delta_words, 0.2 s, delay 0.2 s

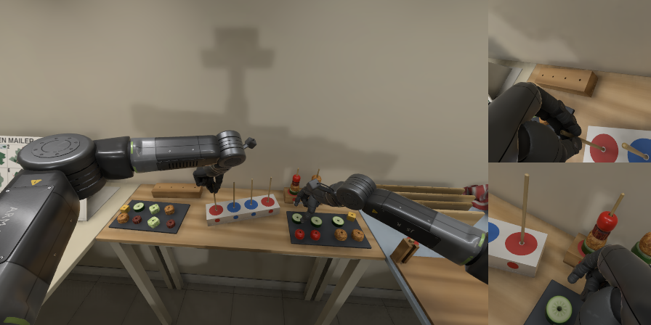R 193 488 452, -34 94 -1, -4 0 100, 37, tips 15 11 124, 15 83 125, 6 43 75, -10 40 67, -21 39 59. L -102 407 475, 0 100 0, 73 0 -68, 0, tips 15 -42 124, 21 -55 125, 6 -50 125, -10 -40 61, -21 -40 55. Base. Camera 546, 0 54 84, 100 0 0

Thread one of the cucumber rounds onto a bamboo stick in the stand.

R down 24 tipaway 0 close 8t500506500i500495500m500500500r500500500l500500501 L up 1 tipaway 0t500501500i500501500m500500500r500500501l500500501 B500500500
